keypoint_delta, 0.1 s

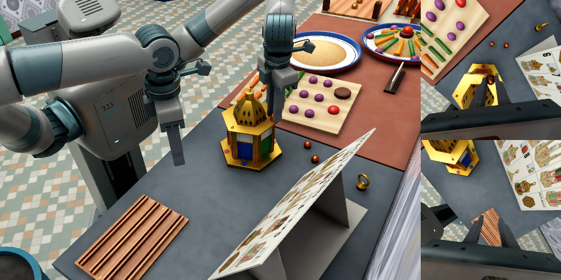R -120 554 577, 0 100 0, 23 0 -97, 42. L 132 642 801, 0 100 0, 39 0 -92, 22. Base. Camera 794, -5 67 74, 100 8 0

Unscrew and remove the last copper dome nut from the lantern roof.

R500500500500500499500500499 L499500499496500483505500518 B500500500
